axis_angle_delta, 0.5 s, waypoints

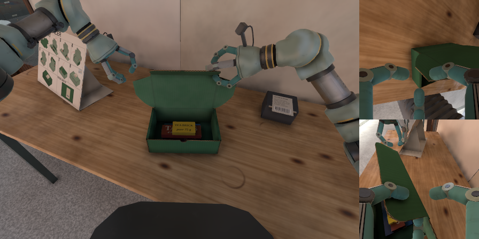R 605 -79 253, 38 82 -43, 73 -55 -41, 37, tips 0 -26 133, 22 13 133, -24 12 133. L 629 205 205, -1 -50 -87, 51 -75 43, 36, tips 0 27 133, 22 -13 133, -22 -13 133. Base. Head 2 45. Camera 107 3 522, 71 2 -70, 3 -100 0

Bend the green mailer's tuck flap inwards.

right position: -0.6 0.2 -2.9; rotation: -0.46 -0.83 0.32 32.6; gripper: 3.3; thumb: 0.0 0.1 0.0; index: 0.0 0.0 0.1; middle: 0.7 0.3 -0.3
left position: 0.0 0.0 0.0; rotation: -0.43 -0.23 0.87 0.3; gripper: 3.6; thumb: 0.0 0.0 0.0; index: 0.0 -0.1 0.0; middle: 0.0 0.0 -0.1
base: 0.0 0.0 0.0
head: -0.1 0.0
